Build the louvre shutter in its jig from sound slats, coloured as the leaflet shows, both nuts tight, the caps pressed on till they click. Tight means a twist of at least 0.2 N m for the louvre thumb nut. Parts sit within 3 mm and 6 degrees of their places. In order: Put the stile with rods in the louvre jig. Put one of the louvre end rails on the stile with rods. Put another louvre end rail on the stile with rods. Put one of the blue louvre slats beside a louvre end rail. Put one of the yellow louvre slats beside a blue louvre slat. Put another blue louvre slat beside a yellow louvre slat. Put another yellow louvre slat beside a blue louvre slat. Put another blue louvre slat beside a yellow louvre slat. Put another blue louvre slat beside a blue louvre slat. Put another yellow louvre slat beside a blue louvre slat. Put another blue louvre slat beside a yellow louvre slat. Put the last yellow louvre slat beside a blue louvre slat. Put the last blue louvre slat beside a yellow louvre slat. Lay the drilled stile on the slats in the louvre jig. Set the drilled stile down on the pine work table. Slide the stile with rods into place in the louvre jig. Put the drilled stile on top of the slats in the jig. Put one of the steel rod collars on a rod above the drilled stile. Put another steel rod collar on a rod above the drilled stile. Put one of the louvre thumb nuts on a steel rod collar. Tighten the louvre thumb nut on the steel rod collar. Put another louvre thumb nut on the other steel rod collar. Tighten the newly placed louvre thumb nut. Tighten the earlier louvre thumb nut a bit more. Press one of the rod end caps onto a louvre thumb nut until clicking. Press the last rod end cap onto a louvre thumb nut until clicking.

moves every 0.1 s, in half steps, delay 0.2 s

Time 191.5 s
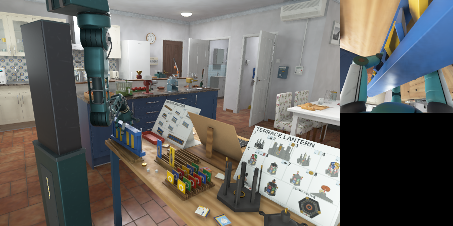C514 R426610565477596518424494436047t500468653i528516653m473516653e424561478

R504500497t500494500i505503500m495503500
Rt500499500i502501500m498501500
Rt500494500i506503500m494503500
Rt500499500i501501500m498501500
Rt500494500i506503500m494503500
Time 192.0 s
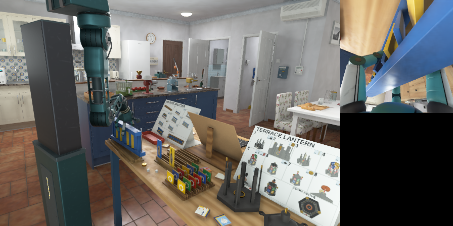C514 R426610564477596518424494436058t500463653i532519653m468519653e424561477

R500500498t500499500i501501500m499501500
Rt500494500i505503500m495503500
hold
hold
R500498502
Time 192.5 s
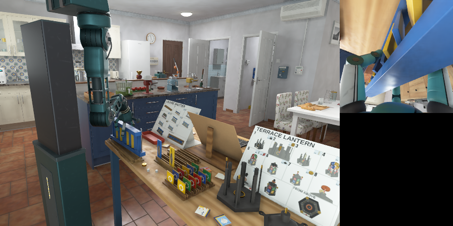C514 R426610564477596518424494436071t500456653i538522653m462522653e424561477

R500492502498500498500
R500486500495500493500
R498482500493502491500
R498480500491502491500
R498478502491500489500
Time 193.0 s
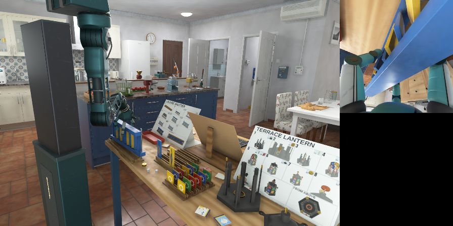C514 R426607564481597515423495436074t500455653i539523653m461523653e424561479

R498478504491500489500
R495480505491502489500
R495480509489502489500
R493482511488500486500
R493482511490500487500
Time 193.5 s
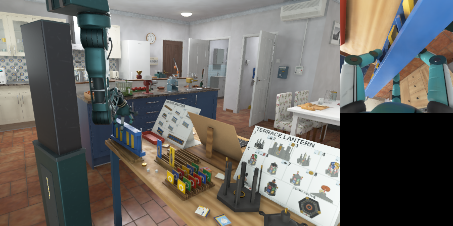C514 R426602565491599507422497438074t500455653i539523653m461523653e423560486

R493484509491500489500
R495488507493502491500
R498494504
R500498502498500498500
hold
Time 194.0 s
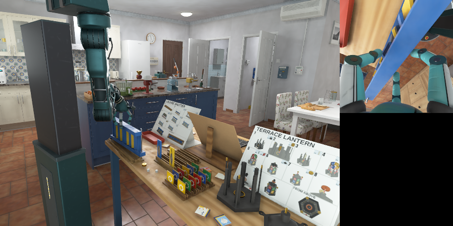C514 R424598567500600500421500439074t500455653i539523653m461523653e421559493

hold
R498500496
R499498494t500504500i497499500m503498500
Rt500506500i496497500m505497500
Rt500506500
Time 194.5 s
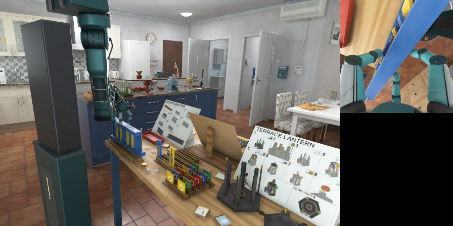C514 R424598566500600500421500438073t500455653i539522653m461522653e421559493

Rt500506500i495497500m505497500
Rt500506500i495497500m505497500
Rt500506500i495497500m505497500
Rt500502500i495497500m505497500
Rt500501499m505497499
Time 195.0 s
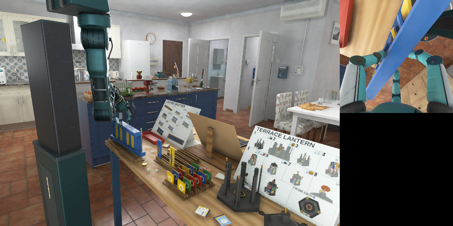C514 R424598566500600500421500438057t500464653i532519653m469518653e421559493

Ri495497499m500500499
Ri494497499
hold
Rt500502499
Rt500501500i495497500
hold
Ri495497499
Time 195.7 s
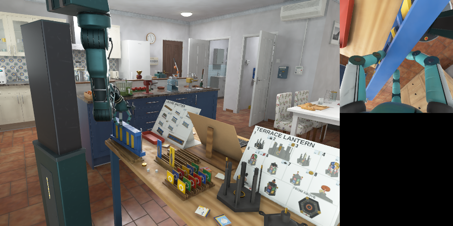C514 R424598566500600500421500438053t500462653i528516653m470518652e421559493

Ri494496499
Rt500502499
Ri494497499
Ri494496499
Rt500502499
Rt500507499i492496497m506497499
Rt500513497i487492494m513493496
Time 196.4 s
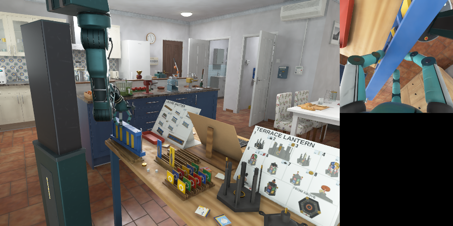C514 R424598566500600500421500438051t500460653i523513653m470518652e421559493

Rt500518495i481489490m518490493
R500498500m513493495
R500494500t500517495i484490492m507496497
R500492500i487491493m504497498
R500492500i488491494m504497499
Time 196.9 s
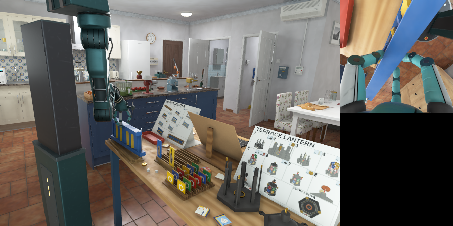C514 R424598566500600500421500438040t500460653i519511651m480512649e421559493

R500492500i488491494m504496499
R500490500i488490493m504496498
R500490500i488490494m504495498
R500492500i489489494m504495498
Ri489489494m503495498
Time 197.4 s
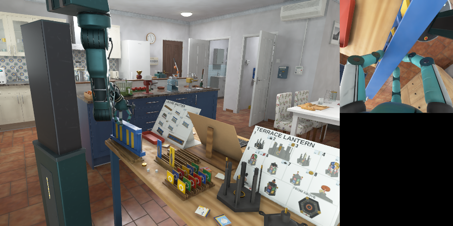C514 R424596566500600500421500438040t500460653i519511651m479512650e421559493

Ri489489494m503495498
Ri489488494m503494498
Ri490488494m503494498
R500498500i490487494m503494498
R498496500i490487494m502493498
R498492500i490487493m502493498
R498490500502500500500i491487493m502493498
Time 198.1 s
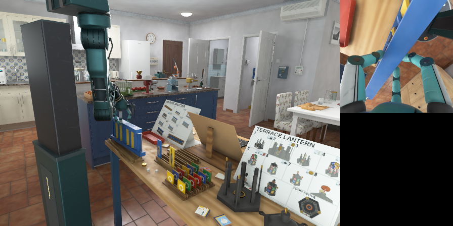C514 R424595566500600500421500438040t500460653i519511652m480512650e421559494

R498488500504500500500i491487493m501493498
R498486500i491487494m501493498
R498486500504500500500i492487494m501493498
R500488500t500518494i492486494m501493498
R500492500i493486495m500493499
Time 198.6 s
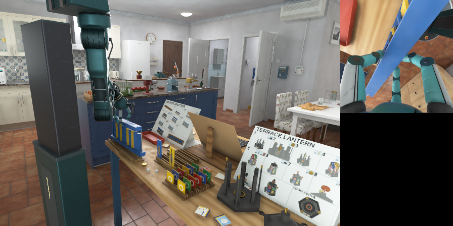C514 R424593566500600502421501438040t500460653i519511651m479512650e421559493

Ri493486495m500493499
Ri493486495m499493499
Ri493486495m499493499
Ri493486495m499492499
R500498500i493486495m499492499
R500494500502500502500i493486495m499492499
R500490500i493487495m499492499
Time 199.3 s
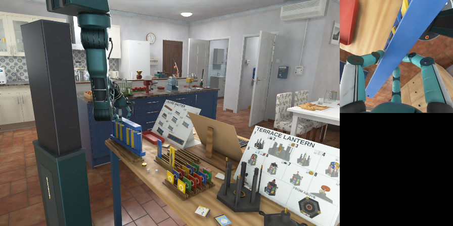C514 R424591566500600503421501438041t500460652i519511651m479512650e421559493

R500486498i493487495m499491499
R500484498502500500500i493487495m499491499
R500482500i493487495m498491499
R500482500502500500500i493487495m498491499
R500480500i493487495m498491499
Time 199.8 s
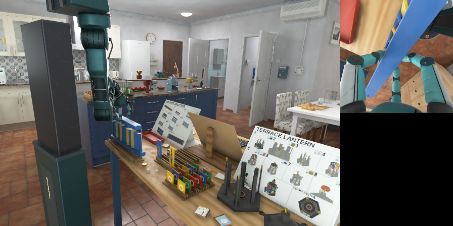C514 R424589566499600504421502439041t500460652i519511651m479512650e421559494

R500482498502500500500i493487495m498491499
R500486498i493487495m498491499
R500488500i493487495m498491499
Ri493487495m498491499
Ri493487495m498491499
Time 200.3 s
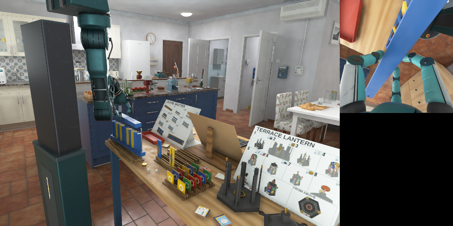C514 R424585566498600506421502439041t500460652i519511651m479512650e421559495

Ri493487495m498491499
Ri493487495m498491499
Ri493487495m498491499
R509498505i493487495m498491499
R520496515i493487495m498491499
R541496527500500502500t500519495i493487495m498491499
R558496539i493487495m498491499
